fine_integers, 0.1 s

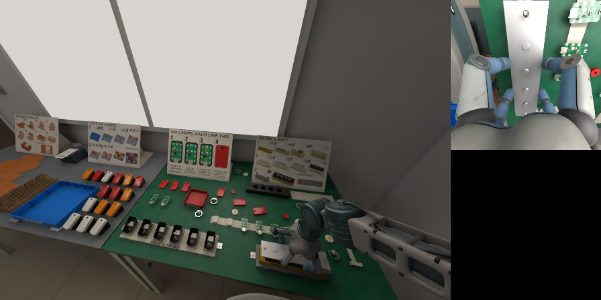R 301 -38 77, 0 0 -100, 69 -72 0, 80, tips 0 -49 157, 49 0 157, 0 49 157, -50 0 157. Base. Camera 27 176 711, 81 13 -57, 15 -99 0
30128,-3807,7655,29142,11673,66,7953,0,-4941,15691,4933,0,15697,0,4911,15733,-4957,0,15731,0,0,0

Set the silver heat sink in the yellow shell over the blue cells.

30128,-3808,7135,29142,11674,71,6496,0,-3994,15538,3496,0,15430,0,3368,15444,-3421,0,15458,-5,3,0
